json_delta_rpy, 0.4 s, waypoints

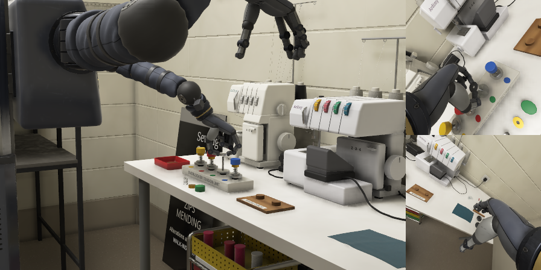R 380 -362 1138, 0 0 -100, 100 0 0, 96, tips 15 -12 123, 21 106 124, 4 106 125, -13 107 122, -28 104 102. L 567 182 824, 0 0 -100, -95 31 0, 11, tips 18 -29 107, 18 -63 108, 7 -45 63, -10 -42 56, -22 -41 51. Base. Camera -169 -1252 1134, 42 90 -15, 91 -42 1

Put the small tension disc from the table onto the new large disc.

{"right": {"position": {"x": 0.1, "y": 0.0, "z": 0.0}}, "left": {"position": {"x": 1.0, "y": 1.0, "z": -2.2}, "rotation": {"roll": -0.2, "pitch": -0.3, "yaw": 0.0}, "grip": 0.00, "thumb": {"thumb_x": 0.1, "thumb_y": -6.1, "thumb_z": -3.4}, "index": {"index_x": 0.8, "index_y": 9.0, "index_z": -4.4}, "middle": {"middle_x": 0.0, "middle_y": 0.0, "middle_z": -0.1}, "ring": {"ring_x": -0.2, "ring_y": -0.3, "ring_z": -0.4}, "little": {"little_x": 0.6, "little_y": 0.5, "little_z": 0.6}}, "base": {"forward": 0.1, "left": 0.0, "turn_left": 0.0}}
